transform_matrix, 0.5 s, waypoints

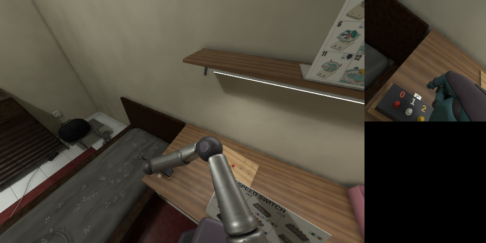R 290 536 78, 0 7 -100, 100 5 0, 70, tips 15 -12 123, 15 102 125, 6 43 75, -10 40 66, -21 39 63. Base. Camera 12 200 896, 62 38 -69, 52 -85 0
matrix: -0.046 0.999 -0.004 0.290 0.997 0.046 0.067 0.536 0.067 -0.001 -0.998 0.078; gripper: 0.070; thumb: 0.015 -0.012 0.123; index: 0.015 0.102 0.125; middle: 0.006 0.043 0.075; ring: -0.010 0.040 0.066; little: -0.021 0.039 0.063
base: 0.000 0.000 0.000

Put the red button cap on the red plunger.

matrix: -0.046 0.999 -0.003 0.302 0.997 0.046 0.067 0.518 0.067 0.000 -0.998 0.089; gripper: 0.047; thumb: 0.015 0.006 0.124; index: 0.015 0.090 0.125; ring: -0.010 0.040 0.067; little: -0.021 0.039 0.060
